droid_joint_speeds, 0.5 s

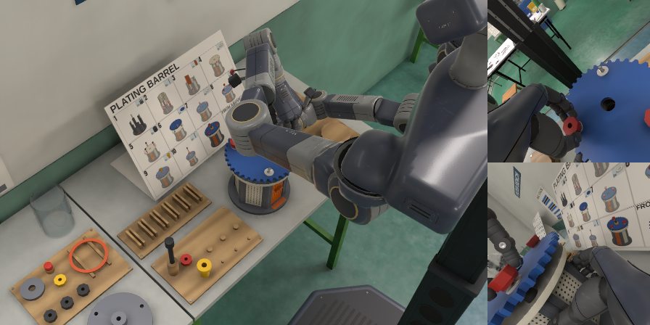R joints 33 23 -45 43 110 -74 -33, 456 -35 85, -39 91 -14, 92 40 0, 87, tips 15 -8 124, 21 94 126, 4 94 126, -13 94 122, -28 91 108. L joints -14 74 -81 39 97 -111 -137, 423 -53 182, 0 0 -100, 97 -23 0, 21, tips 16 -28 124, 24 -63 125, 6 -65 125, -10 -43 56, -22 -42 51. Torso joints 718. Base. Camera -102 819 1331, 37 -50 -78, -79 -61 2

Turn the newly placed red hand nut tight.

[0.00, 0.00, 0.00, 0.00, 0.00, 0.00, 0.00, 0.25, 0.000, 0.000, 0.000, 0.000, 0.000, 0.000, 0.000, 0.000, 0.000, 0.000, 0.000, 0.000, 0.000, 0.000, 0.000, -0.05, 0.01, -0.01, -0.05, -0.02, -0.04, -0.09, 0.65, 0.002, 0.026, 0.004, 0.002, -0.024, 0.003, 0.000, -0.019, 0.002, 0.000, 0.005, 0.009, -0.001, 0.000, 0.005, 0.000, 0.000, 0.000, 0.000]
